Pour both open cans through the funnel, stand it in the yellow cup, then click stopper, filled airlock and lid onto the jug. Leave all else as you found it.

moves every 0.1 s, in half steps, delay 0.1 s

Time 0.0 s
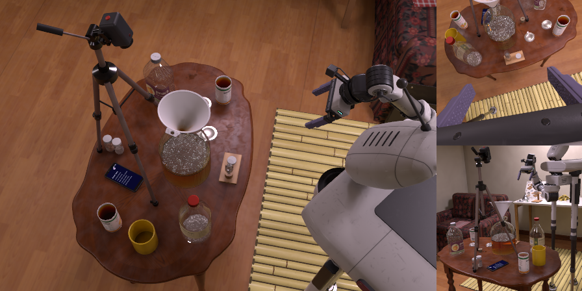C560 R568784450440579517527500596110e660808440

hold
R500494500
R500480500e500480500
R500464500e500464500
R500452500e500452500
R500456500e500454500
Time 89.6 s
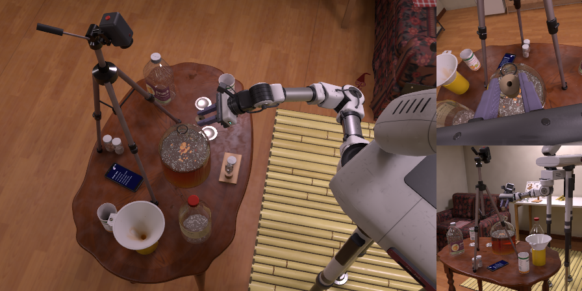C560 R484827471416554498498500600029e612834493

hold
hold
hold
R487506498
R473512497
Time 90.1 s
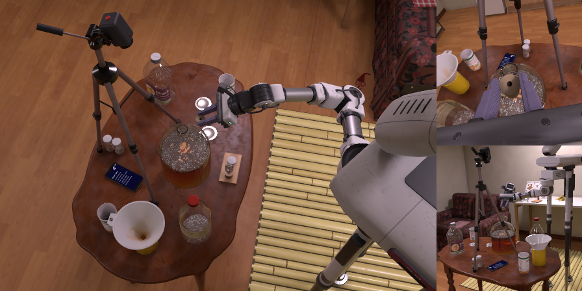C560 R484827471416554498498500600029e612834493

R460518496
R456518495
R454518495
R454518495
R458516496
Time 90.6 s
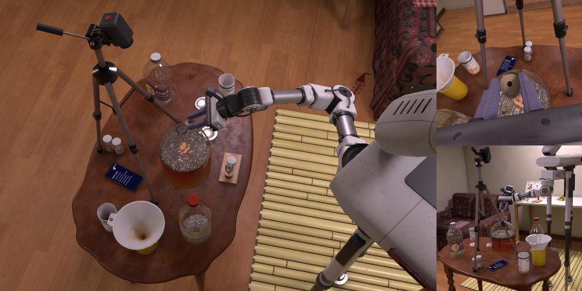C560 R474831470416555498498500600029e604834494

R467514497
R481506498
R494502499
hold
hold
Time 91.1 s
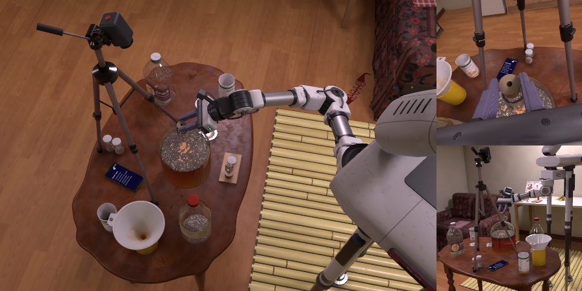C560 R468834469416555498498500600031e598835493

R500506500
R500512500
R500516500
R500516500
hold
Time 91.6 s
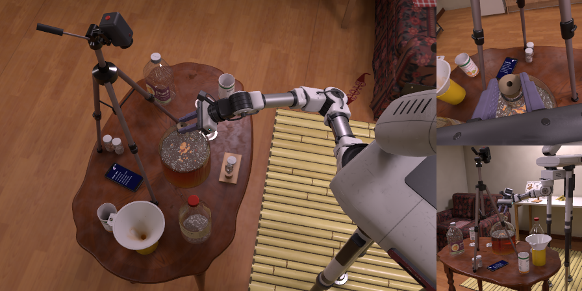C560 R468836469416554498498500600032e599836493

R500504500
hold
hold
R500508500
R498514500
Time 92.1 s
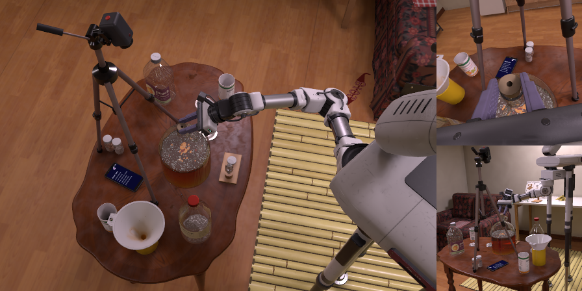C560 R468837469416554498498500600033e599837493

R498520500
R496520499
R496520499
hold
hold
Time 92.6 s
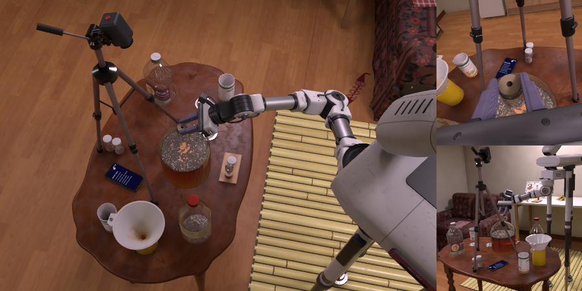C560 R468838470415553499498499600033e600839492

R500510500
R502502500
R502500500
hold
hold
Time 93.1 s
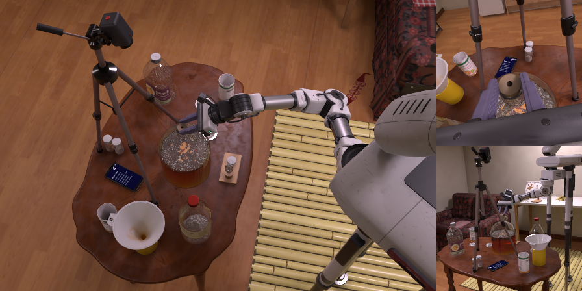C560 R468838470416554499498499600033e599838493

R502500500500500500533
hold
hold
hold
hold
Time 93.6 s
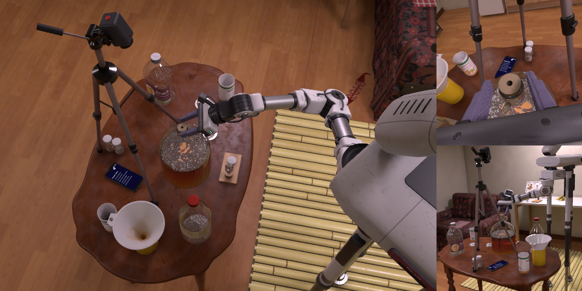C560 R468838470416554499498499600058e599838493

hold
hold
hold
R506480501
R518464500
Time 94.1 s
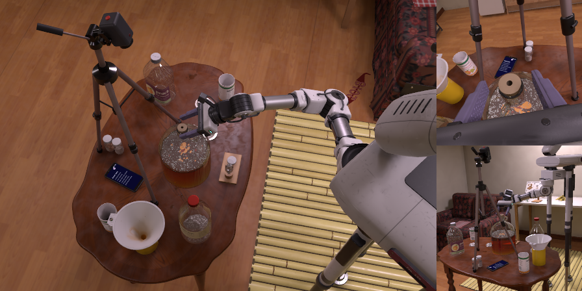C560 R468838470416554499498499600066e600838493

R543466499500496498500
R567492498499490496500
R591530498499488494500
R607564494500488492500
R614582489500486490500
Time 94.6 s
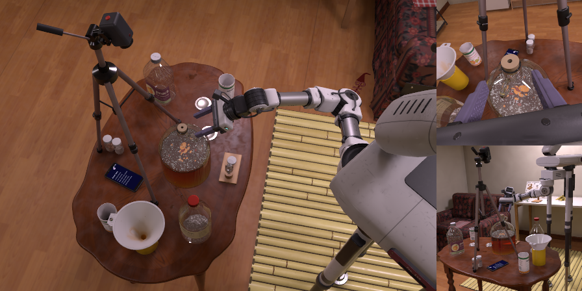C560 R484837469418556494492500600066e610837492

R613588485500482490500
R606596480500476490500
R593606477502472491500
R574610474501472494500
R556606476501476494500
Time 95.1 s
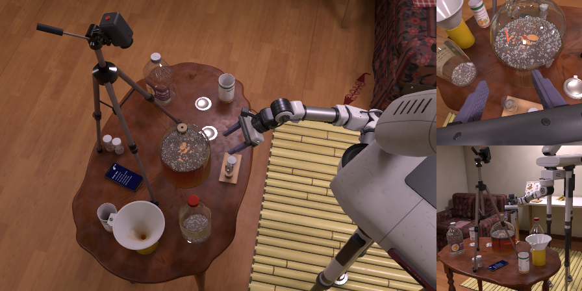C560 R509860464424562480474499597066e638850479

R537586482501484496500
R522560487501490496500
R511532494500494498500
hold
hold
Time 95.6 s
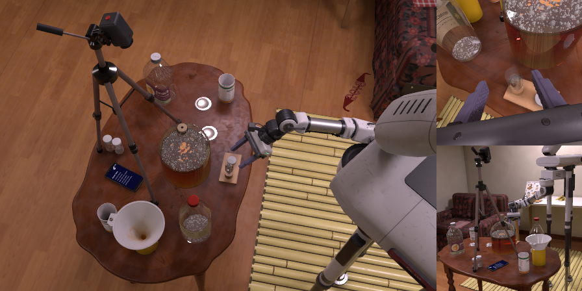C560 R516876461428564472464500593066e647856470

R500500500
hold
R498510500
R492528502
R484546499
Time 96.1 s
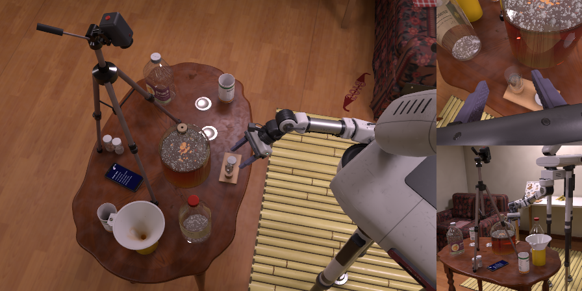C560 R516878461428564472464500593066e647856470

R474556495e478530492
R474554491e476530493
R478544492e480524494
R482532493
R485526495
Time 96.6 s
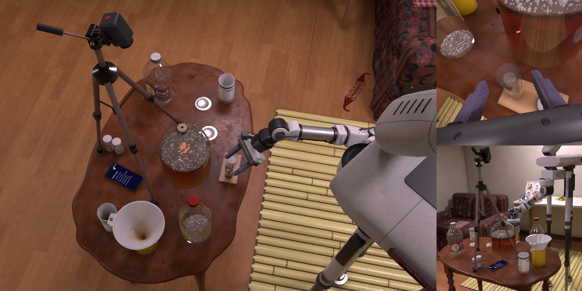C560 R511890460429564472464500593066e643862469

R489518494
hold
R500502500
hold
hold
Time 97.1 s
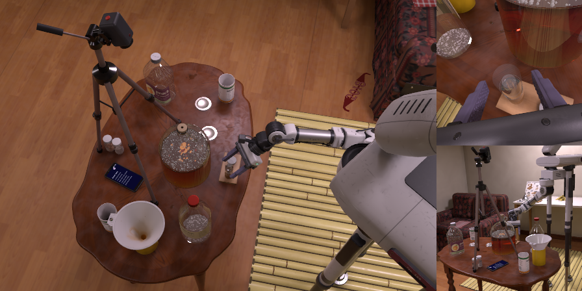C560 R509893459428564472464500593066e641864469

R500500500500500500460
R500500500500500500460
R500500500500500500460
hold
R500500500500500500460
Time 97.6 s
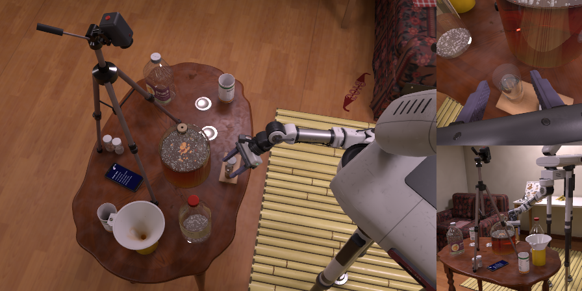C560 R509893459428564472464500593055e641864469

R500500500500500500460
R500500500500500500467
hold
hold
hold
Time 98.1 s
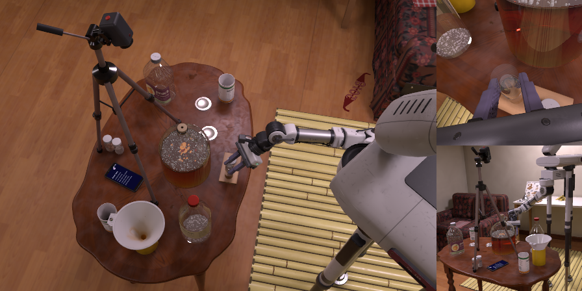C560 R509893459428564472464500593030e641864469

hold
hold
hold
R500480500
R500458500
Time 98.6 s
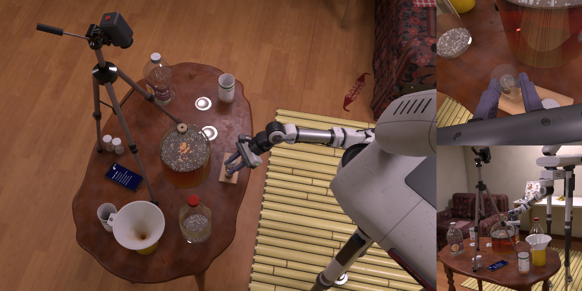C560 R509893459429564472464500593030e641864469

R500438500
R500428498500502500500
R500408498500504500500
R497390496500508500500e483462534
R493376495500510500500e474454542
